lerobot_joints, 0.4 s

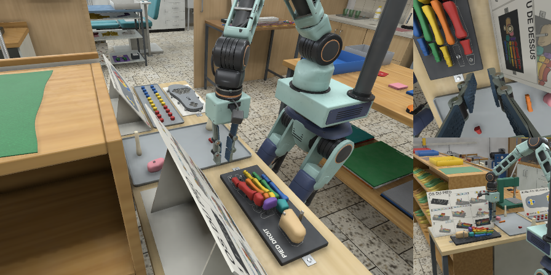R joints 4 36 35 104 -27 48 -49, 482 188 949, 1 0 -100, 100 5 1, 24. Torso joints 390. Base. Camera 764 697 1389, -34 -76 -55, -92 39 3
{"j1.pos": 3.8, "j2.pos": 36.3, "j3.pos": 34.7, "j4.pos": 103.6, "j5.pos": -27.1, "j6.pos": 48.3, "j7.pos": -48.9, "grip.pos": 18, "t1.pos": 389.9, "forward.pos": 0.0, "left.pos": 0.0, "turn_left.pos": 0.0}

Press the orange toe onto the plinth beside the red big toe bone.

{"j1.pos": 12.2, "j2.pos": 41.5, "j3.pos": 33.1, "j4.pos": 95.7, "j5.pos": -27.9, "j6.pos": 51.4, "j7.pos": -61.8, "grip.pos": 18, "t1.pos": 389.9, "forward.pos": 0.1, "left.pos": 0.1, "turn_left.pos": 0.0}
